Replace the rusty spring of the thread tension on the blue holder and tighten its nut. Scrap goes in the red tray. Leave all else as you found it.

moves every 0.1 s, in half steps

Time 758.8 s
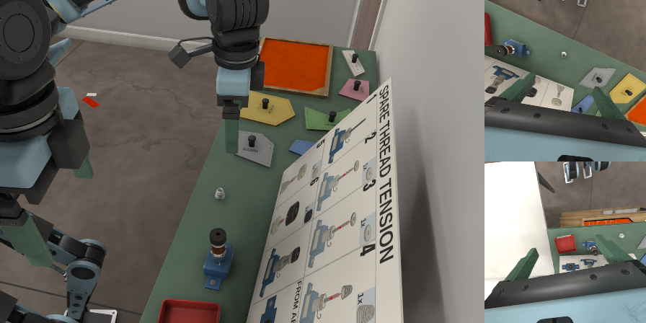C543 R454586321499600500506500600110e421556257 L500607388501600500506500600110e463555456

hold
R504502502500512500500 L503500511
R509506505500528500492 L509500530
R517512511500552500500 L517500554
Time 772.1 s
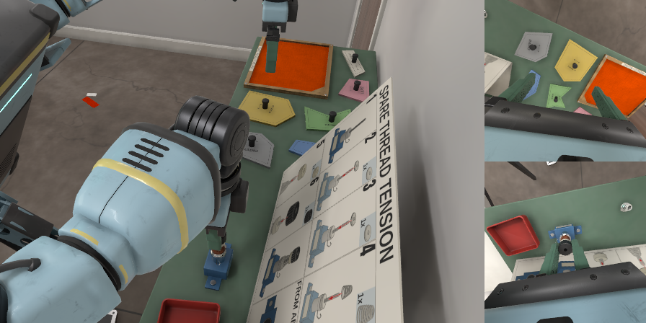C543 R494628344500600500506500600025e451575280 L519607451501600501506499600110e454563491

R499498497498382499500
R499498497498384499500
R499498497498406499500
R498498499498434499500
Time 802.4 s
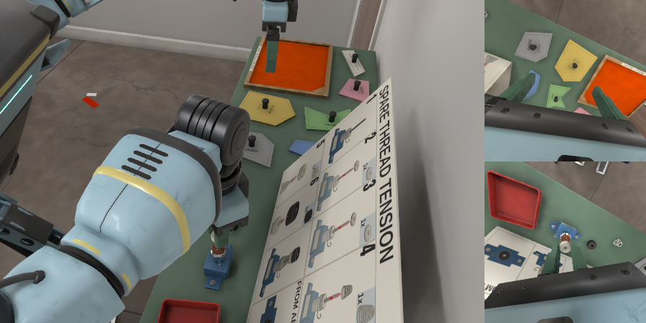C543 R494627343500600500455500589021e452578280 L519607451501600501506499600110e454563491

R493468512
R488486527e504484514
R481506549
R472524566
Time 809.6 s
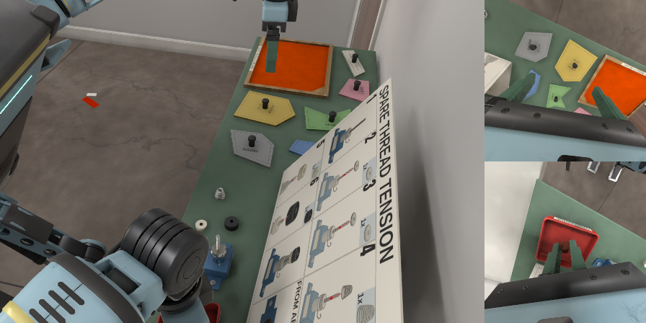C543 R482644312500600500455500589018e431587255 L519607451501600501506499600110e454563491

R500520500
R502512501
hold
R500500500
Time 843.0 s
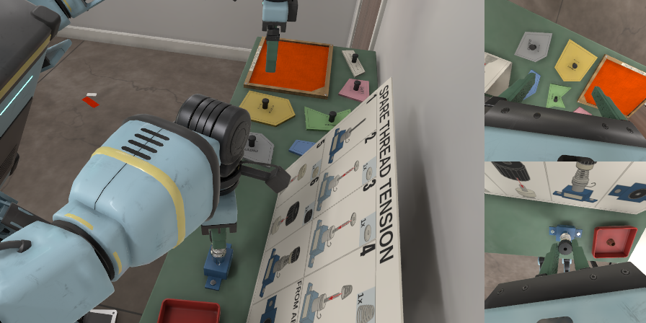C543 R494628344501600500499500400025e450569281 L519607451501600501506499600110e454563491

R496502498501618503500
R496502498502618501500
R498502499502618501500e495482502
R498502499502616501500
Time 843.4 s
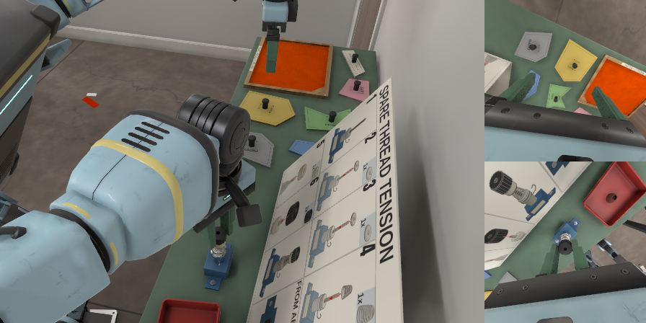C543 R494628343501600499421500438025e450566282 L519607451501600501506499600110e454563491

R498502499502616501500
R498502499502612501500
R498502499502592501500e495484502
R498502499502566501500
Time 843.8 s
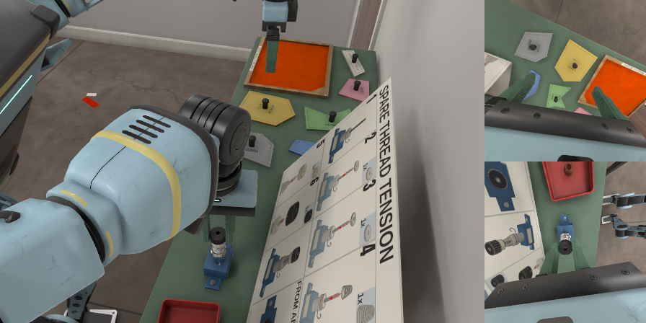C543 R494628343500600500401500514025e449562283 L519607451501600501506499600110e454563491

R498502499500536500500
hold
hold
hold
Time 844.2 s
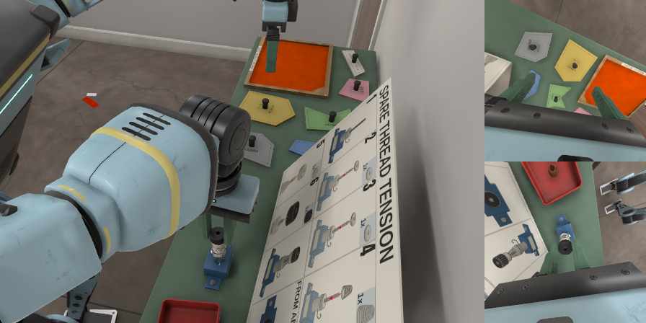C543 R494628343500600500404500530025e449561283 L519607451501600501506499600110e454563491

R498502499500474500510
R498502499500446500509
R500502500500416500500
R502498501501394498500
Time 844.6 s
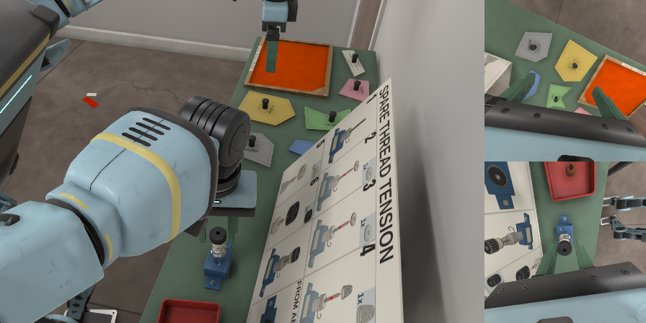C543 R494628343500600500400500492034e449564282 L519607451501600501506499600110e454563491

R502500501499386497500e504514497
R500500500498382499500
R500500500498382499500
R500500500500382500500e502512496
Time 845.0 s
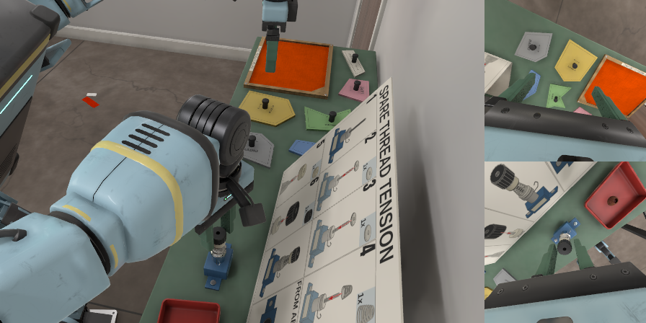C543 R494628343500600500442500419034e450567281 L519607451501600501506499600110e454563491

R500500500500382500500
R500500500498384499500
R500500500498384499500
R500500500500382500500
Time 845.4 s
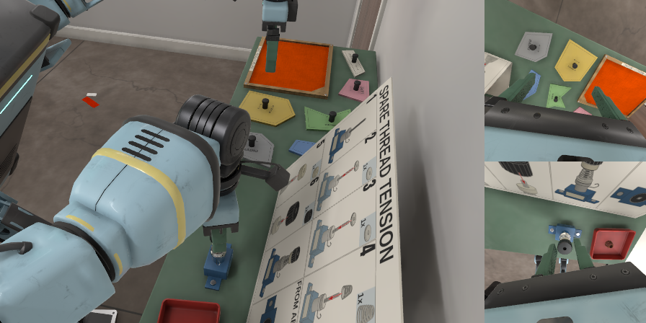C543 R494628343500600500527500404034e451571281 L519607451501600501506499600110e454563491

R500500500500384500500e501508498
R500500500501384498500
R500500500501382498500
R500500500498382499500
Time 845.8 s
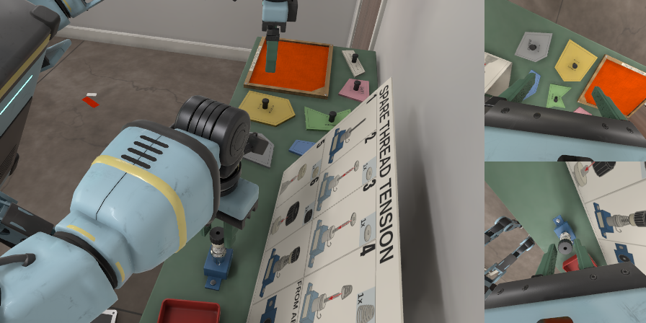C543 R494628343500600500592500460034e451573280 L519607451501600501506499600110e454563491

R500500500498384499500e502506501
R500500500498384499500
R500500500498384499500
R500500500500382500500
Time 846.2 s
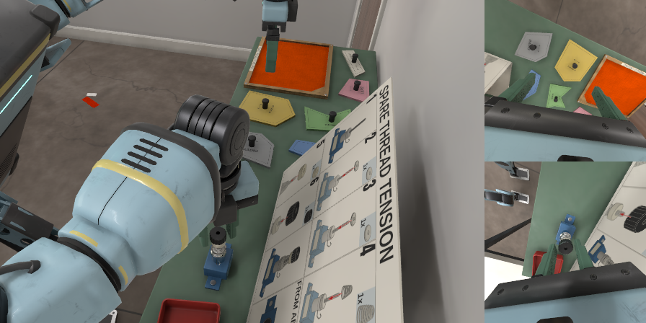C543 R494628343500600500589500545034e451576280 L519607451501600501506499600110e454563491

R500500500500382500500e502506501
R500500500498384499500
R500500500498382499500
R500500500498384499500
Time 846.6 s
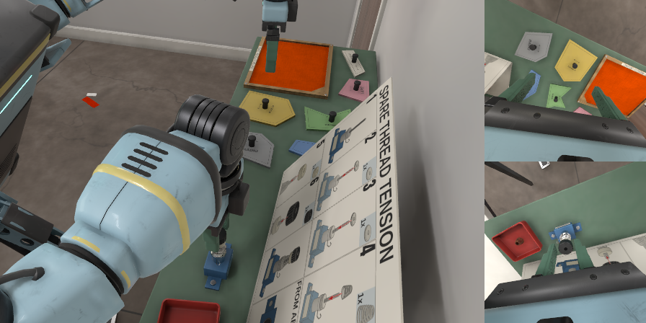C543 R494628343500600500520500598034e452578280 L519607451501600501506499600110e454563491

R500500500500384500500
R500500500500386500500e499504497
R500500500498408499500
R500500500498438499484
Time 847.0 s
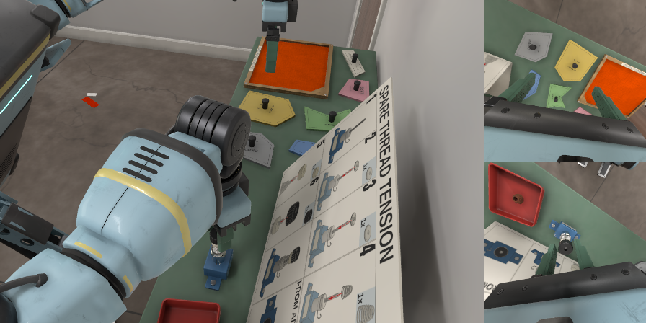C543 R494628343500600500443500582034e452579280 L519607451501600501506499600110e454563491

R500500500500488500500
R500500500500540500500
R500500500500580500500
R500500500502604501500e500490500
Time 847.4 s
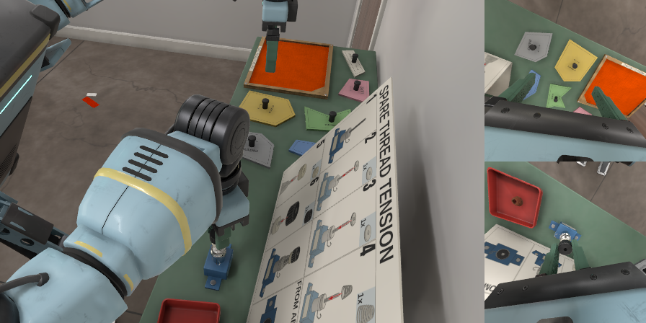C543 R494628343500600500461500592025e452579280 L519607451501600501506499600110e454563491

R500500500502616501500
R501500498502618501490
R501500498502618501500e496490498
R501500498502616501500
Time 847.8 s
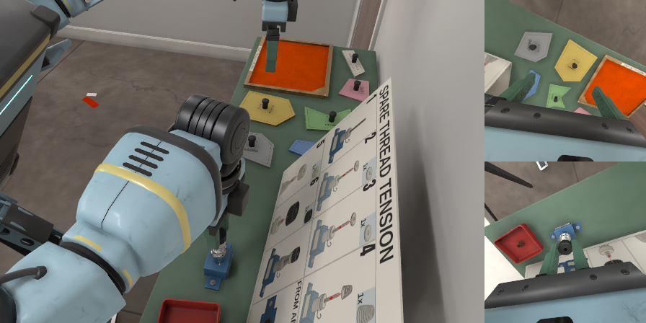C543 R494628344500600499546501589025e452577280 L519607451501600501506499600110e454563491

R501500498502618501500
R501500498503616499500e496488498
R501500498503618499500
R499500497502618501500
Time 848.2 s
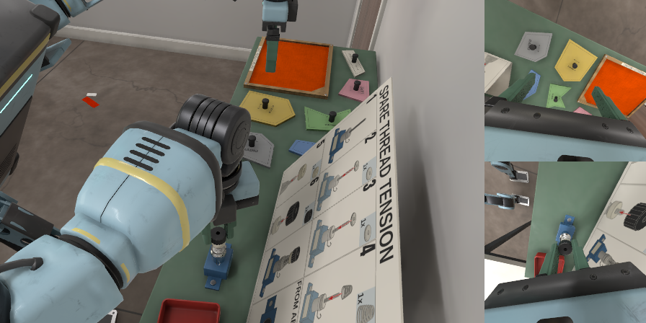C543 R494628344500600500598500520025e451575281 L519607451501600501506499600110e454563491

R499500497502616501500e496490498
R499500497502618501500
R499500497502616501500
R497500496502616501500e496484500
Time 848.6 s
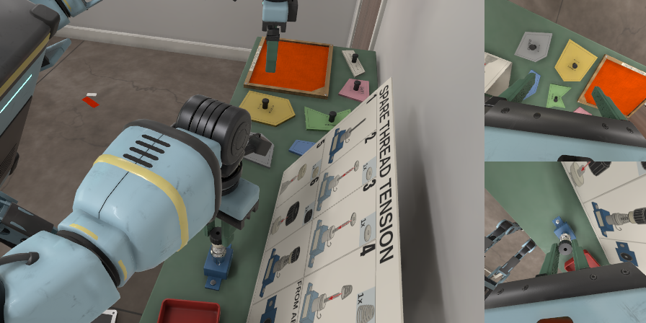C543 R494628344500600500584500446025e451573281 L519607451501600501506499600110e454563491

R497500496502618501500
R497500496501618503500
R496500498501616503500
R496500498501616503500e498486504
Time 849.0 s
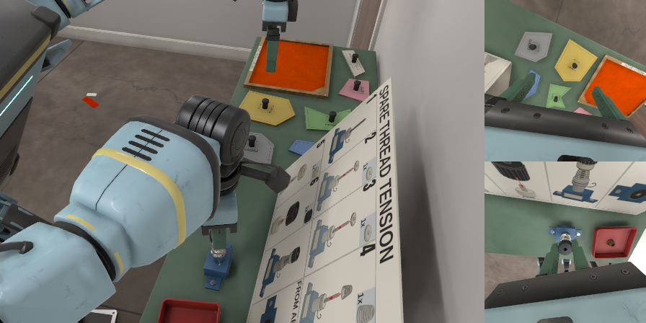C543 R495628344501600500499500400025e450570281 L519607451501600501506499600110e454563491

R496500498502616501500
R496500498504616502500e495480502
R496500498504616502500
R498500499502618501500
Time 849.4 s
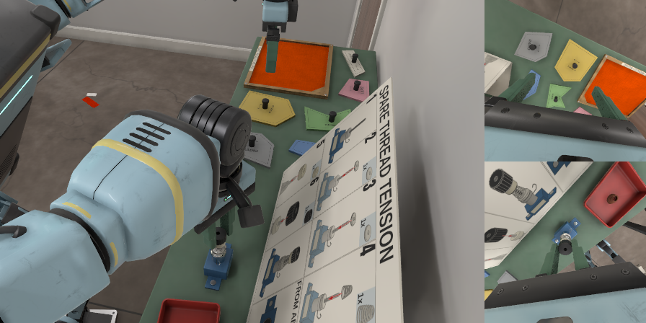C543 R494628343500600500423500437025e450566282 L519607451501600501506499600110e454563491

R498502499502618501500
R498502499502612501500
R498502499502592501500e495482504
R498502499502566501500
